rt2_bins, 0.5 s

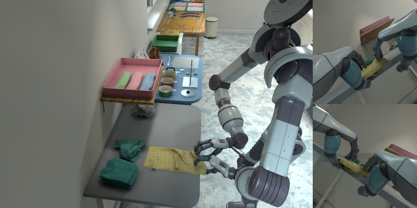R 375 98 744, 73 24 -64, 61 21 77, 69, tips 21 14 153, 30 103 155, 6 103 154. L 380 204 755, 73 -23 -64, -61 20 -77, 44, tips 22 -25 153, 30 -89 155, 6 -89 154. Base. Camera 456 1285 1892, 13 -82 -56, -99 -15 -1

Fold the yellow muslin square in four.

0 128 128 128 128 128 128 106 128 128 128 128 128 128 128 128 128 125 129 130 128 128 128 184 128 123 128 128 132 128 128 130 128 128 128 128
